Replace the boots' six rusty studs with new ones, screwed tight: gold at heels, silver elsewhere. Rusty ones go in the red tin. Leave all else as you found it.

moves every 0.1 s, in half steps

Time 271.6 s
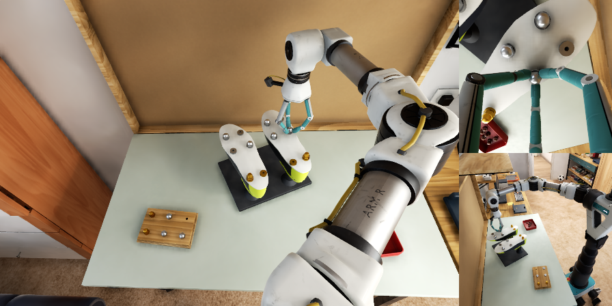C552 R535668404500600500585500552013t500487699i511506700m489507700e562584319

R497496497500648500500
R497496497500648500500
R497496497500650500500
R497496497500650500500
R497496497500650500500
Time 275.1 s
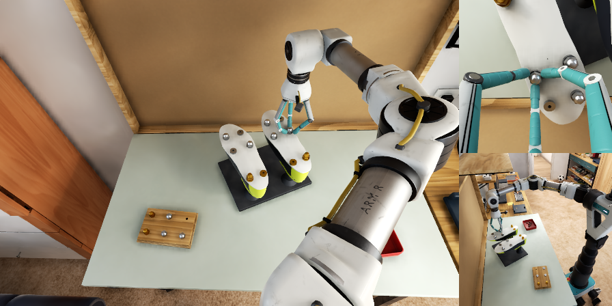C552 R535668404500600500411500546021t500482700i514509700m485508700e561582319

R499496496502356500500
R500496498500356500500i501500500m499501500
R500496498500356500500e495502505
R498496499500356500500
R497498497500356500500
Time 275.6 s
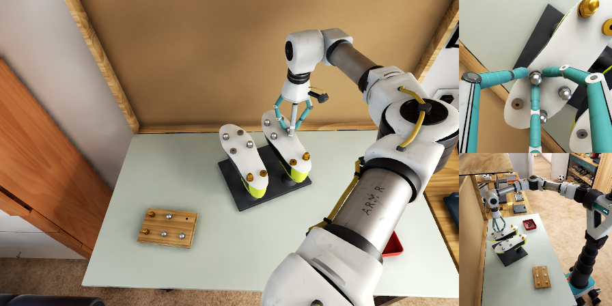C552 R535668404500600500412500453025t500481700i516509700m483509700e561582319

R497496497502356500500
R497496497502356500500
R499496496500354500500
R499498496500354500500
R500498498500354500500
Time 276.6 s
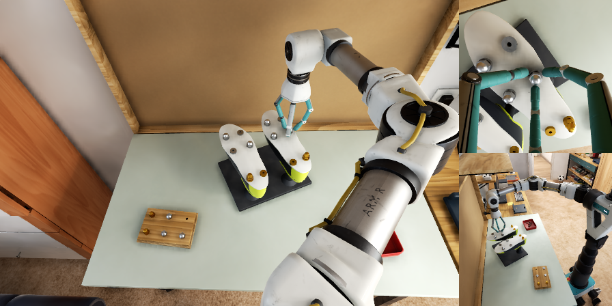C552 R534668404500600500576500435025t500481700i516509700m483509700e562584319

R500496498500360500500t500503500i497498500m503499500
R497496497500382500500t500506500i495497500m505498500
R497496497500412500500
R497498497500444500500t500506500i495497500m505497500
R499498496500468500500t500501500i499499500m505497500
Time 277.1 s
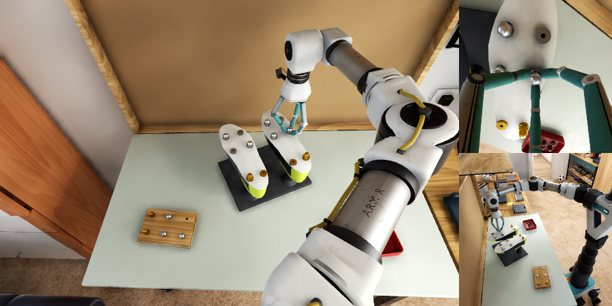C552 R534668404500600500600500504016t500486700i512507700m487507700e562584319

R499498496500490500500t500503499i497498499m504498499
R499498496500514500500t500507497i492494496m509496496
R498498499500554500500t500512496i486491494m513494494e496494501
R498498499502594500500t500512496i485491494m514493494
R500496498502624500500
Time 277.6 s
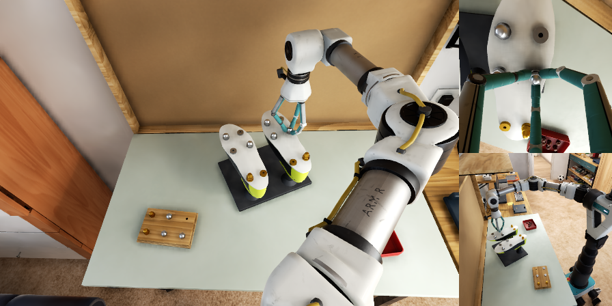C552 R534668404500600500599500488013t500487699i511506699m489507699e561584319

R500496498500638500500m513492495
R500498498500644500500t500511496i485492494m510491496
R500498498500644500500
R500498498500646500500
R499498496500646500500i486494495m512490495
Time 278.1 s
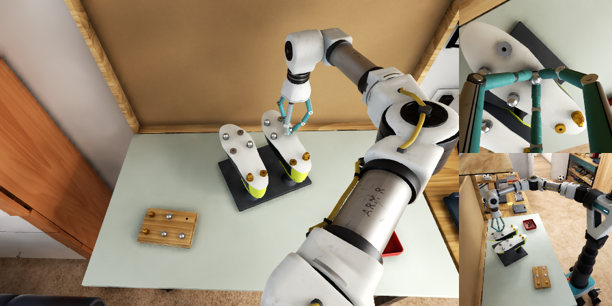C552 R535668404500600500548500412012t500488699i511505699m489508699e562584319

R498498499500646500500e497498503
R497498497500644500500
R497498497500644500500
R498498499500638500500
R498498499500602500500
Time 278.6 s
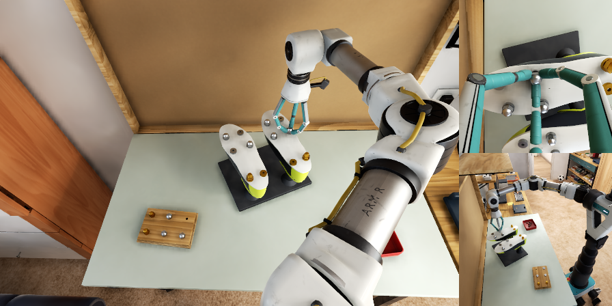C552 R535668404500600500455500411012t500488699i511506699m489507699e562583319

R498498499500560500500
hold
hold
Ri485495495m511489495
R497498497
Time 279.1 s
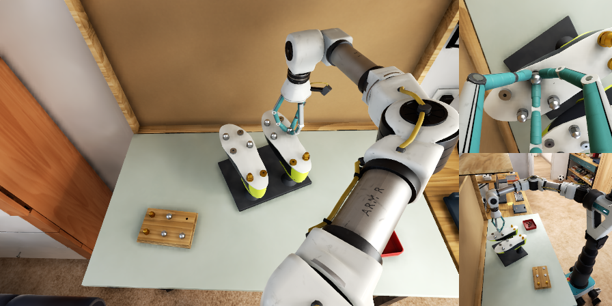C552 R535668404500600500433500425012t500488699i511505699m489507699e561583319

hold
R497498497500504500500t500513495i482494493m514488493
R497498497500518500500t500516494i478492492m518485491
R498498499500536500500t500517493i477492491m519485490
R498498499500550500500
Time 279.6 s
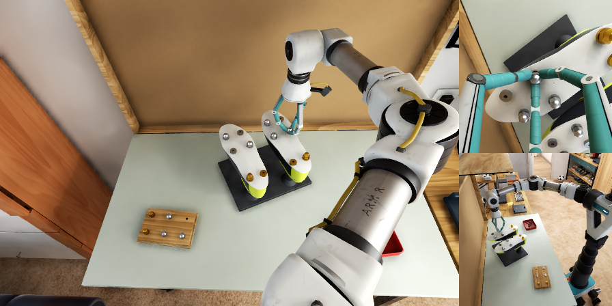C552 R535668404500600500428500431012t500488699i511506699m489506699e561583319

R498498499500558500500
R498498499502560500500
R498498499502562500500
R497498497502562500500e499494502
R497498497500562500500
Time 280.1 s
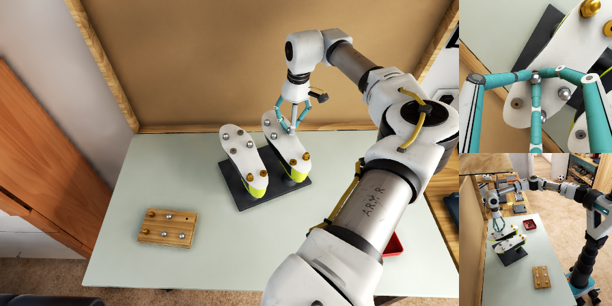C552 R535668404500600500407500464012t500488699i512504699m490507699e562583319

R497498497500560500500i475494491m517483492
R499498496500560500500
R499498496500560500500i474496491m515482492
R499498496500562500500
R497498497500562500500i473497491m514481491
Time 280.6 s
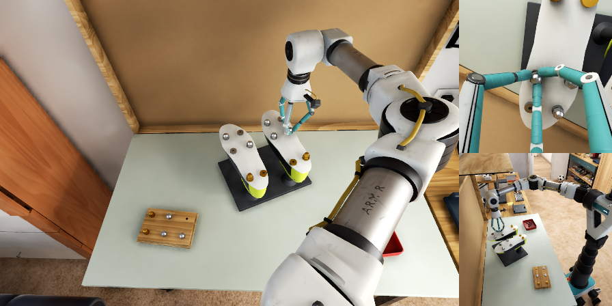C552 R535668404500600500400500504012t500488699i513503699m491508699e561582319

R497498497500560500500
R497498497500544500500t501517494i472499491m514479491
Rt501517494i471501490m512477491
hold
Rt501517494i472503491m512474491
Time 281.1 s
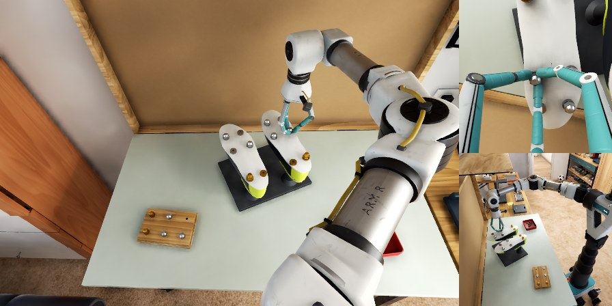C552 R535668403500600500405500530012t500488699i510502698m490510699e561582319

hold
Rt501517494i475504492m514473490
Rt501513495i484497494m514486493
R499498502502490500500t500504498i494501498m504493498
R499498502502480500500t500499500i500501500m499500500
R498498500500468500500t500499500i501501500m498500500
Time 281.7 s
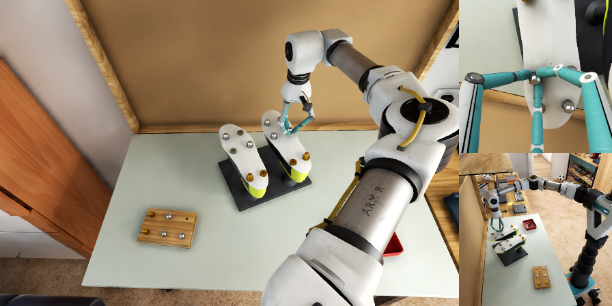C552 R534668403500600500404500528014t500486699i512501699m490510699e562582319

R498496500500462500500t500499500i501502500m498501500
R498496500500464500500t500499500i501502500m498501500
R498492500502470500500t500497500i502503500m497502500
R498484499m498501500
R497476495502488500500
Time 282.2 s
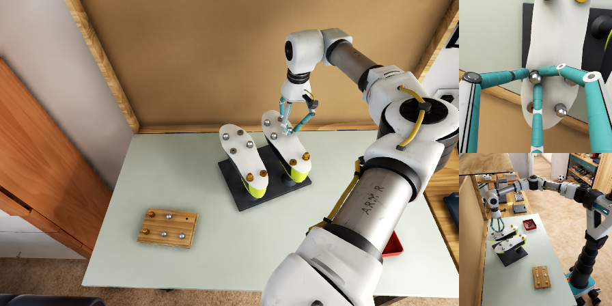C552 R534668404500600500400500507022t500482699i515505699m486512699e561582319

R486460487500486500500t500501500
R473450474500474500500t500501500i501501500m499499500
R447444456500454500500t500499500i501503500m498498500
R426448436500434498500
R406462421500418498500i501503500
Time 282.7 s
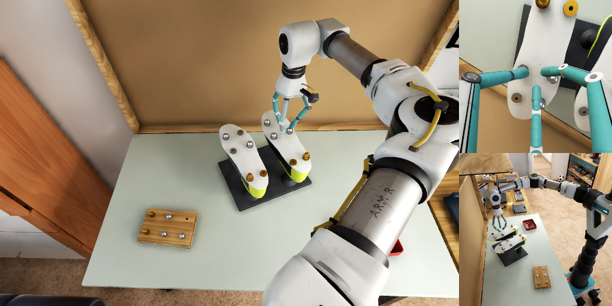C552 R528660399500600500401500485024t500481699i516507699m484511699e564579316

R395474411500408498500m499499500e513486484
R389488406498404500500
R387492405498402500500
R386496403498402500500
R385496404498402500500
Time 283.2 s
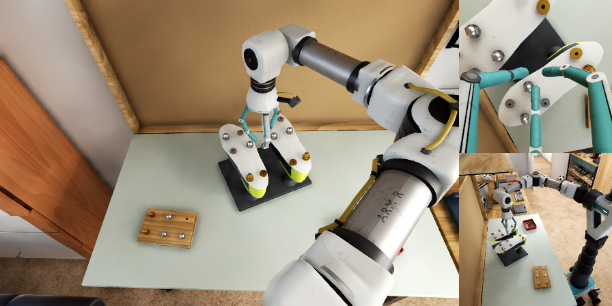C552 R507657382501600500429501429025t500481699i517509699m484510699e566577315

R385496404498402500500
R385498404498402500500
R389506405498402500500e475496523
R392516408499402502500
R397536413500402502500
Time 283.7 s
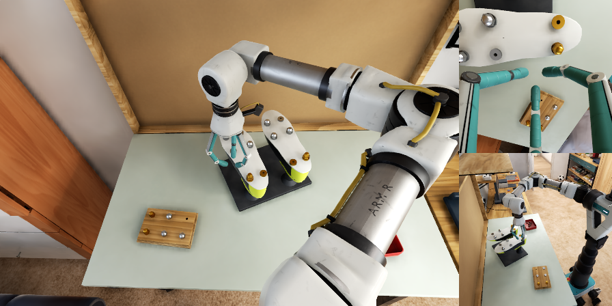C552 R486657363501600500489500401025t500481699i517509699m484510699e561576319

R403556418500402502500
R408574422500402500500
R410584424498402500500e447528542
R411590426498402500500
R413592425498402500500
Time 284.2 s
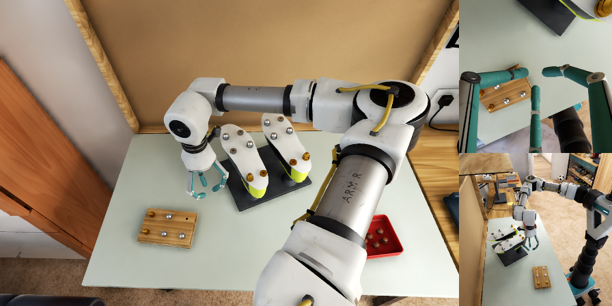C552 R467671348501600500553500415025t500481699i517509699m484510699e551580327

R413592425500402502500
R413592425500402502500
R416588429500406502500
R421582433500412500500e418544535
R437566446500430500500e435532527
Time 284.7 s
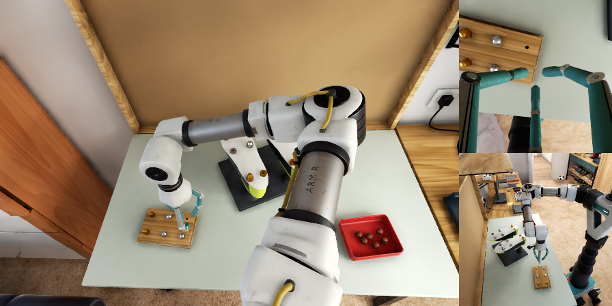C552 R451689335500600500593500464025t500481699i517509699m484510699e535589336

R454548458500448500500
R473528474500470502500
R486512487
hold
R497500497500498500500
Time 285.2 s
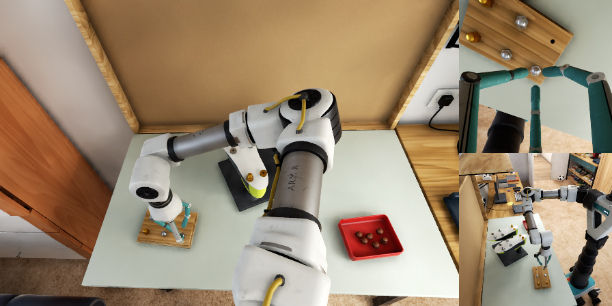C552 R445696330500600500599500487025t500481699i517509699m484510699e527592338

hold
hold
R500512498
R500526498
R500538498
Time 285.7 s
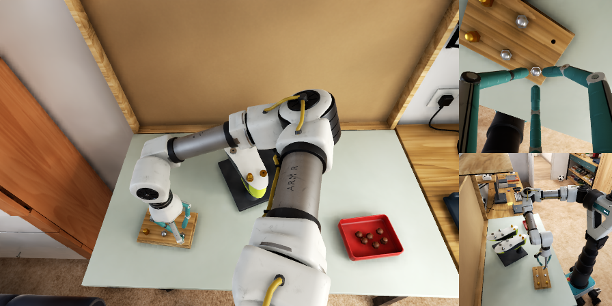C552 R445698330500600500599500488025t500481699i517509699m484510699e527593339

R500540498
R500536498
R500528498
R497518497
R498508499
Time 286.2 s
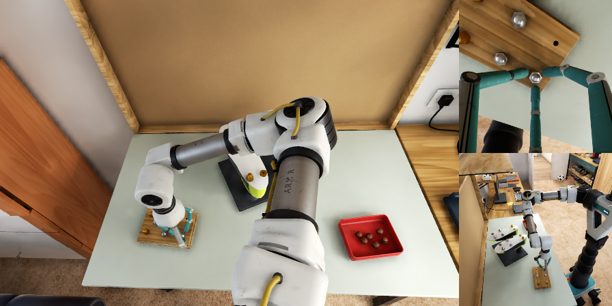C552 R445705330500600500599500488025t500481699i517509699m484510699e526597338

hold
Rt500502500i499500500m502499500
Rt500504500i497499500m504498500
hold
Rt500504500i497499500m504498500
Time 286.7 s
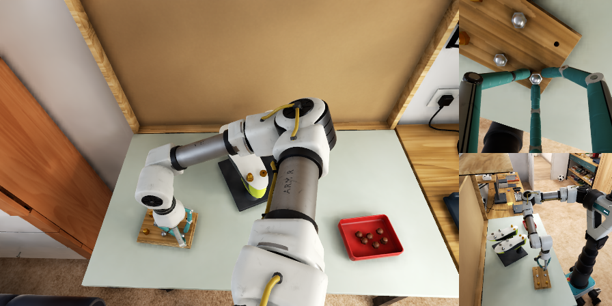C552 R445705330500600500599500488019t500484699i515508699m487508699e526597338

Rt500504500i497499500m504498500
Rt500504500m504497500
Rt500499500i497498501m500499500
Rt500503499i496498499m505497498
Rt500507497i492495497m509495496
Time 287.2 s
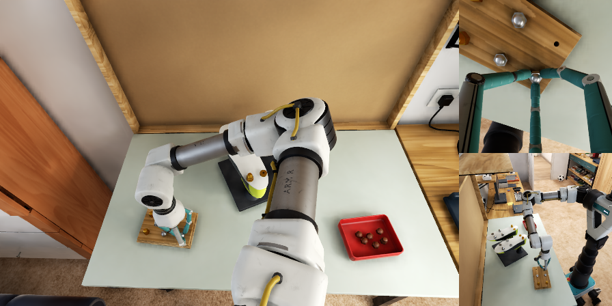C552 R445705330500600500599500488015t500486699i512507700m489506700e526597338

Rt500507498i495497497m508496497
Rt500504499i496498498m506497498
hold
Ri495497498
hold
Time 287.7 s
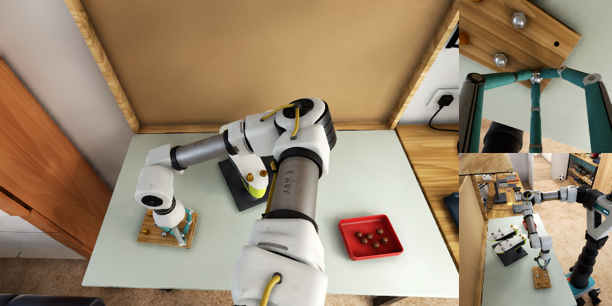C552 R445705330500600500599500488014t500487699i513507699m489507699e526597338

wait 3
R500500498
hold
hold
R500490498
R500482498
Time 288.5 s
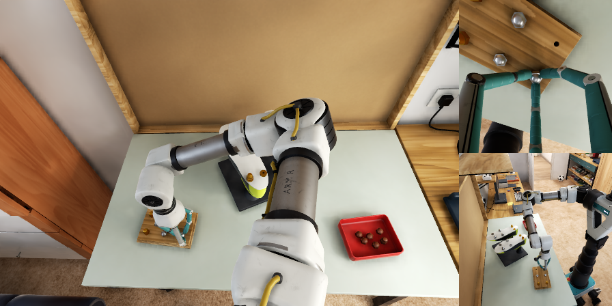C552 R445705330500600500599500488014t500487699i513507699m489507699e526597338

R500476500
R503470503500498500500
R514456515500492500500
R531440531500484500500
R550426551500476500500e562450478
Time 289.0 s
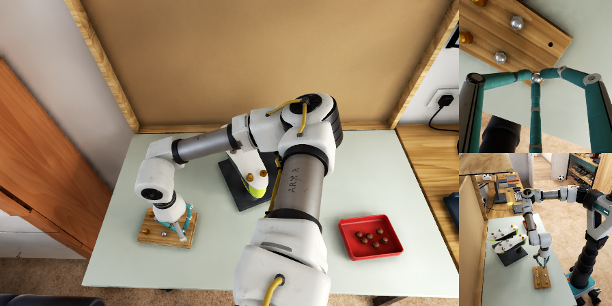C552 R447699332500600500600500491014t500487699i513507699m489507699e529594338

R564418566500468500500e577446470
R575414576500464500500t500505498m505496498e583446462
R578414581500460500500e584454458
R581412584500460500500e576456458
R581412584500458500500
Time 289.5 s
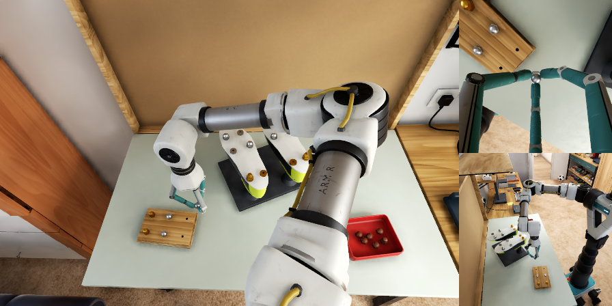C552 R461683347500600500599500514014t500487699i513507699m489507699e545583331

R579412585500458500500
R579410585500458500500
R579412585500458498500
R581414584501458498500
R582420586502458500500
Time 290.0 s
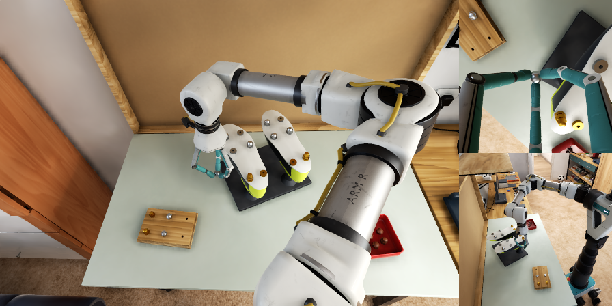C552 R477666364500600499591500541014t500487699i513507699m489507699e555578324

R584430588502458500500
R589450591500458500500e520492482
R593470596500458498500e510496491
R596488599500458498500e503500497
R596500601501458498500
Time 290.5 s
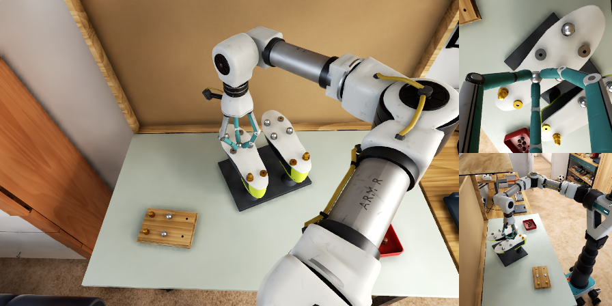C552 R495657383500600499576501565014t500487699i513507699m489507699e558576321

R598506603502460500500
R598510603502460500500
R601510604502458500500
R598510603502458500500
R596508599502460500500t500504499i493496498m507495498
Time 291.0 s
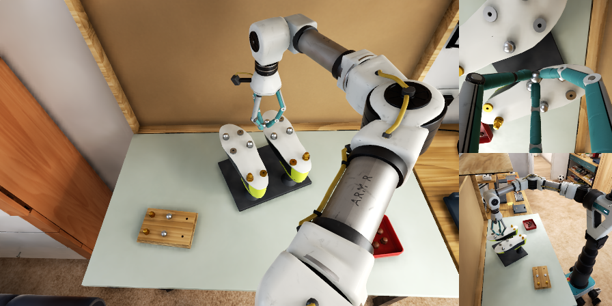C552 R515659404499600499555501583014t500487699i513507699m489507699e555578324

R589508591502462500500t500505499i493496497m507495497
R572506572504470499500i492496497m508494497
R553502553503476497500m508495497
R530500529t500506498i493496498
hold
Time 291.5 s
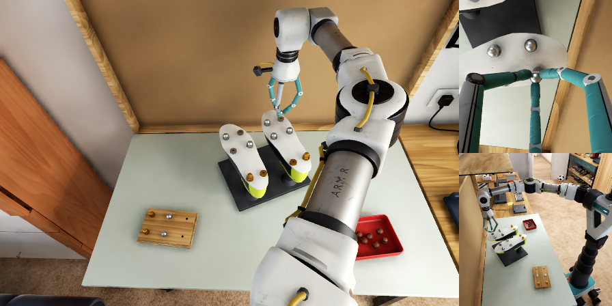C552 R528661418500600499538501593013t500487699i512507699m489506699e546581330

hold
hold
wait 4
R497494497
hold
hold
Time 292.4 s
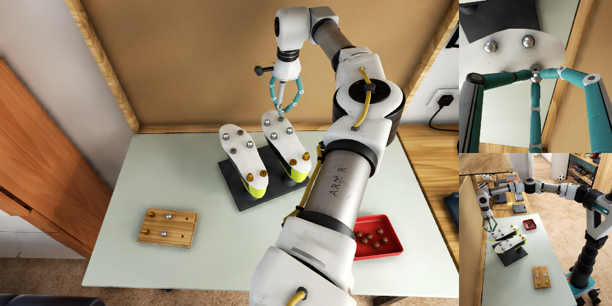C552 R529661419500600500537500593013t500487699i512507699m489506699e546581330

hold
hold
R499506494t500509497i489493495m512493495
R499516494i488492495m513492495
R499526494
R499528494t500508498i490494497m511493496
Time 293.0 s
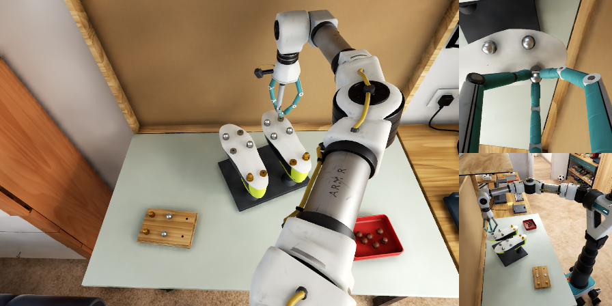C552 R529663419500600500537500593013t500487699i512506698m490506699e546582330

R499524494t500506498i492496497m508495497
R499516496500506502500
R499508496500542502500
R497504497500586500500i492495497
R497500497500620500500
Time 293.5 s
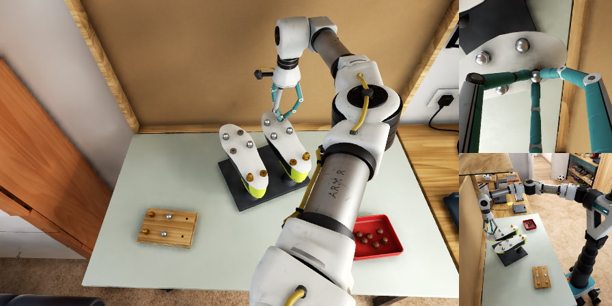C552 R529667419500600500559500581013t500487699i513507699m490507699e546584330

R497498497500636500500
R497496497500642500500e492496502
R497498497500644500500
R497496497500644500500
R497496497500644500500
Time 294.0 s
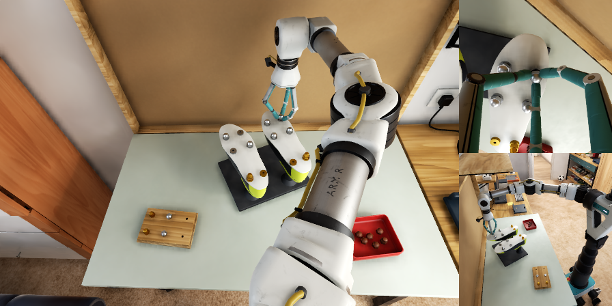C552 R529667418500600500600500499013t500487699i513506699m490507699e546583330

R499496496500644500500i490497497m508493497
R499498496500644500500
R499498496500644500500
R499498496500644498500
R499498496500644498500
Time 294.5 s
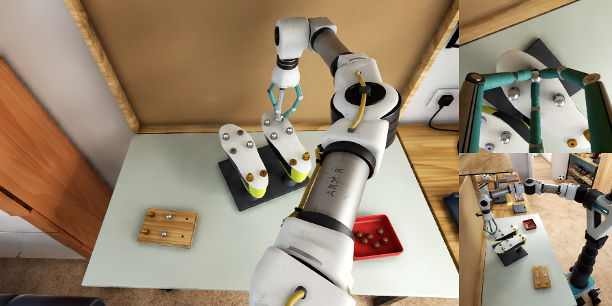C552 R529667419500600500556500417013t500487699i512507699m489506699e546583330

R499498496500644498500
R499498496500644500500
R499498496500644500500
R499498496500646500500t500508498i490495496m510494496
R499498494500646500500t500509497i489495496m511493495e493496506
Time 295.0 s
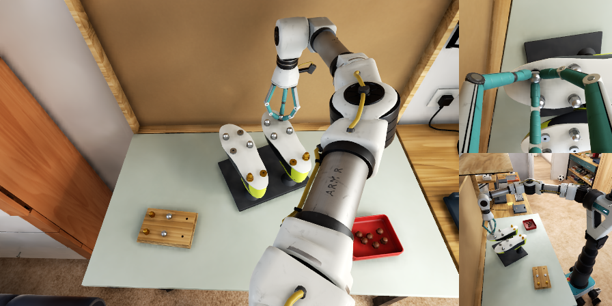C552 R529667419500600500463500407013t500487699i512506698m489506699e545583331

R499498494500644500500t500510497i488494495m513492494
R499496494500644500500m513492495
R499496494500644500500
R499496494500644500500
R499498494500644500500
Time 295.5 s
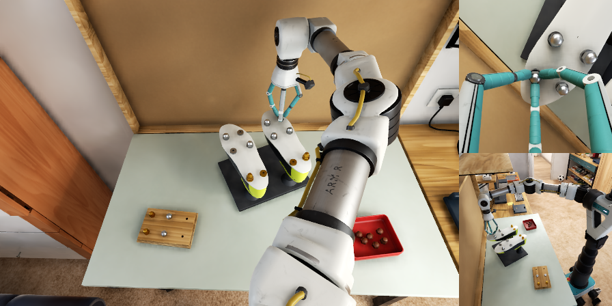C552 R529667419500600500402500478013t500487699i511506698m489505699e546581330

R497498495500644500500
R497498495500646500500
R497496495498646500500
R497496495498644500500
R497498495498636500500
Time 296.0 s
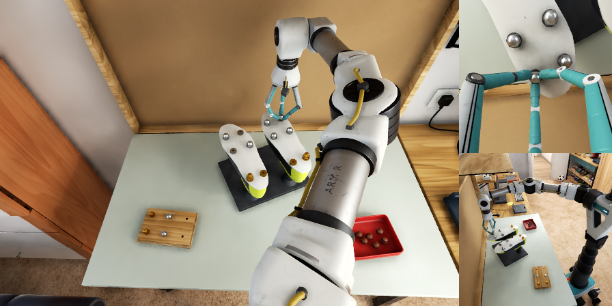C552 R529667419500600500427500569013t500487699i511507698m489506699e545581331

R497498495500600500500i490493496m514492494
R497496495500560500500
hold
hold
hold
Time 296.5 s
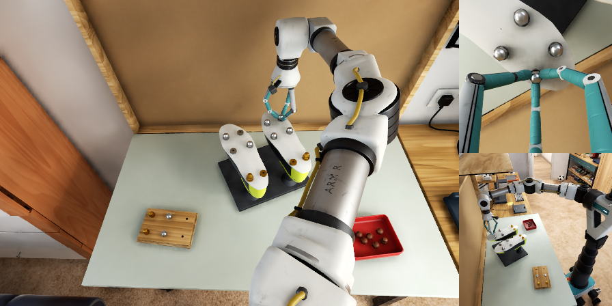C552 R529667419500600500456500590013t500487699i512507698m489506699e545581331

hold
R495498495500496500500t500507498i491495497m510493496
R495498495500490500500t500502499i497498499m503498499
R495498495500476500500t500499500i501500500m499500500
R495498495500458500500t500499500i501501500m499501500
R497498495500424500500t500498500i502501500m499501500
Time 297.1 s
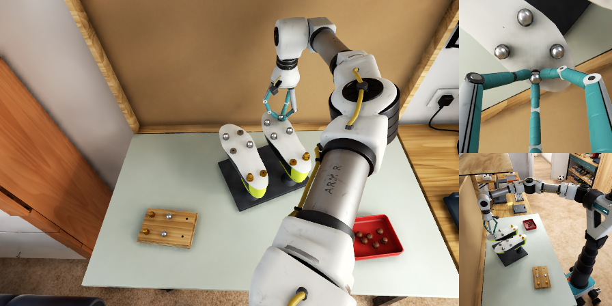C552 R529667419500600500447500585016t500486699i513507699m487507700e545581331

R497496497500390500500t500498500i503501500m499501500
R499496496500366500500t500497500m499502500e494502501
R499496496500354500500i501500500m500502499
R497496497500350500500
R497496497500348500500m499501500
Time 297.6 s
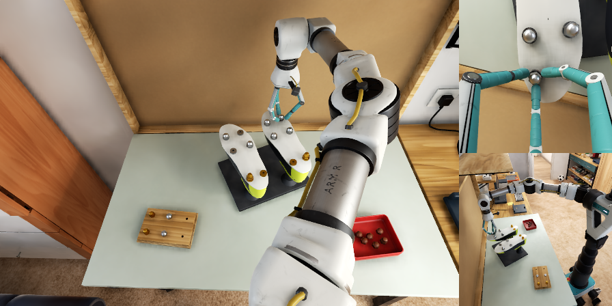C552 R529667419500600500402500518022t500483699i515508699m486509699e545581331

R497496497500348500500t500499500i501501500m498500500
R499496496500348500500i501501501
R499496496500348500500m499500500
R499496496500348500500t500499500
R499498496500348500500
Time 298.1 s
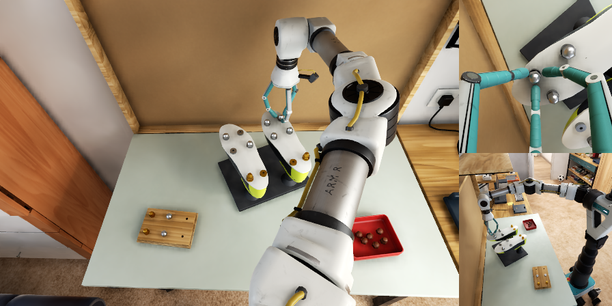C552 R529667418500600499434500425024t500481699i516509700m484509699e545582331

R497498497502348500500
R499498496502348500500
R499498496500348500500
R497496497500348500500
R497496497500348500500
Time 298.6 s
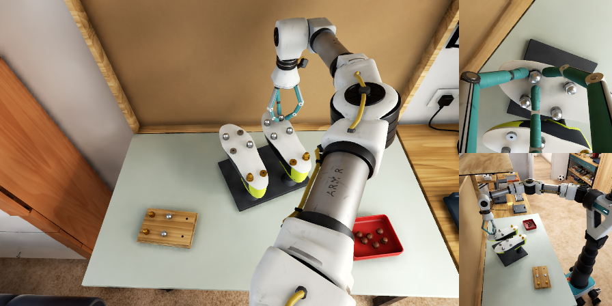C552 R529667419500600500530500404025t500481699i516509700m484509699e545583331

R497496497500348500500
R499496496500348500500e493502504
R499498496500348500500
R497498497500348500500
R497496497500348500500
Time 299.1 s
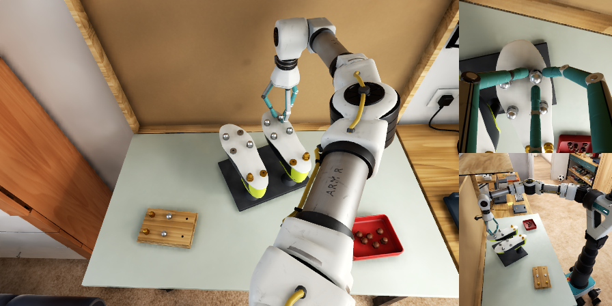C552 R529667419500600500597500476025t500481699i516509700m484509699e545583331

R499496496500348500500
R499496496500348500500
R499498496500352500500t500502501i497499500m502499501
R497498497500378500500t500504501i495498500m503498501
R499498496500408500500t500504500i495497500m504498500
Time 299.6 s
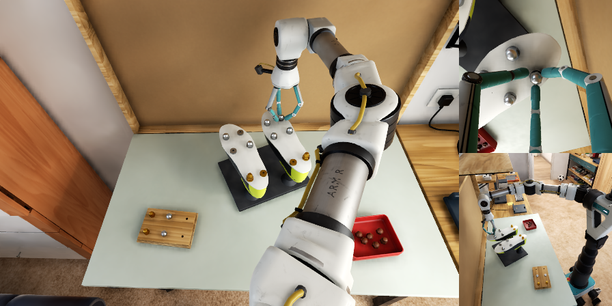C552 R529667419500600500573500568021t500483700i514508700m485509700e546584330

R499496496500442500500t500506500i495497500m505497500
R499496496500466500500t500506500i500499500m505497500
R497496497500490500500t500505500m501499500
R497498497500514500500t500503499i494496498m505497498
R497498497500556500500t500506496i487493495m510494495
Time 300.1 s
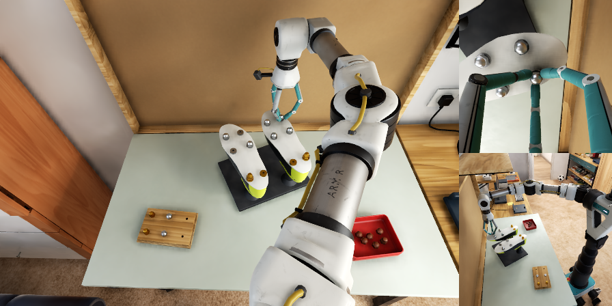C552 R529667419500600500555500583015t500488700i513507700m487507700e546584330

R497498497500596500500t500507496i487493495m512493495
R497496497500628500500
R497496497500642500500t500507498m511494496e492498502
R497496497500646500500
R499496496500648500500i487494496
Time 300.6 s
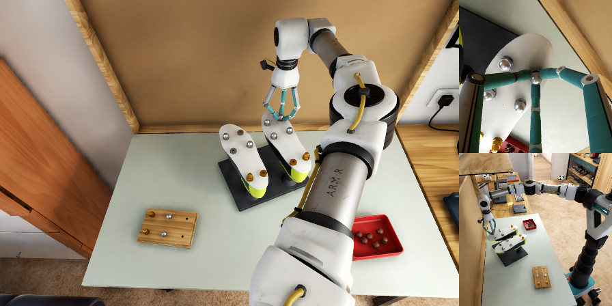C552 R529667419500600500598500521013t500488699i512506700m489507700e545584331

R499496494500648500500
R499496494500648500500t500508498m511493496
R499496494500648500500i486494495
R497496495500648500500t500509497i485494494m512492495
R497496495500650498500t500510497i483494494m513492495
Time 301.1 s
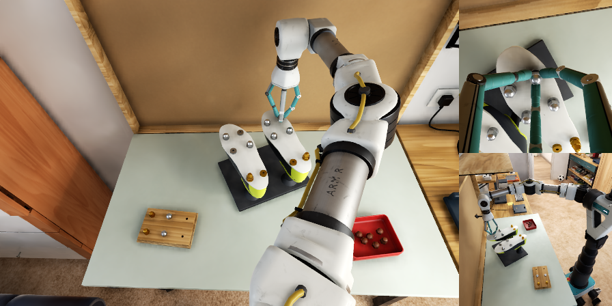C552 R529667419499600500570500429013t500487699i512506700m489507700e546584330

R497496495500650498500t500511496i482494493m513492494
R497496495500648498500
R497496495500648500500i483494494
R497496495500648500500e492496502
R497496495500648500500
